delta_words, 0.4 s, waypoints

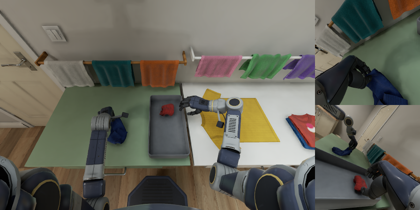R 154 606 381, -44 88 17, -82 -47 33, 37, tips 15 21 124, 21 73 125, 4 73 125, -13 73 122, -28 76 109. L -267 680 375, -4 99 10, 34 11 -94, 0, tips 16 -42 122, 21 -58 126, 4 -56 124, -13 -51 122, -27 -53 110. Base. Head 0 55. Camera 1559, 0 82 57, 100 0 0

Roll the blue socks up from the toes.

R right 0 open 1t500500500i500499500m500500500r500500500l500499500 L right 2 up 45 near 2 tipaway 5 cw 2 tipleft 2t502479491i498517493m501506497r500499500l500499500 B500500500
